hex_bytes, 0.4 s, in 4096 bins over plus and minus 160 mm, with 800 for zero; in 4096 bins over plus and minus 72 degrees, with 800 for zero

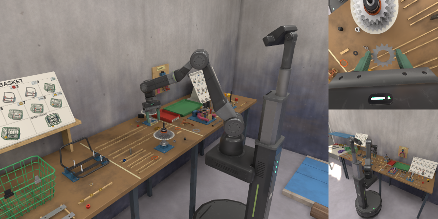R -76 657 1438, 11 98 -16, -90 3 -44, 62. Base. Camera 812, 0 38 93, 100 1 0

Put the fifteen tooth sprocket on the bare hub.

C837556BE8207BA66B867800800800
